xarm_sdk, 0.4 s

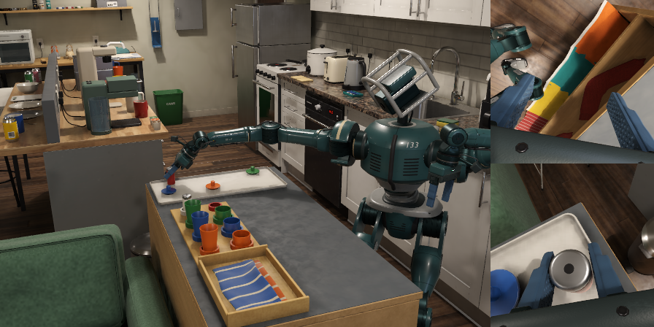R 308 -902 47, 36 -61 -70, -86 -51 0, 35. L 388 204 164, 6 -10 -99, 93 -34 9, 80. Base. Camera 1986 420 811, -82 -46 -32, -48 88 -2
right.set_servo_cartesian([307.5, -901.6, 47.4, 179.7, -45.2, -59.1])
right.set_gripper_position(273)
left.set_servo_cartesian([388.0, 203.7, 163.5, 174.7, 4.4, 69.4])
left.set_gripper_position(620)
base.move(0.0, 0.0, 0.0)

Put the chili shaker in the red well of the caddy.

right.set_servo_cartesian([307.5, -901.6, 49.3, 179.7, -45.2, -59.1])
right.set_gripper_position(212)
base.move(0.1, 0.2, 0.0)
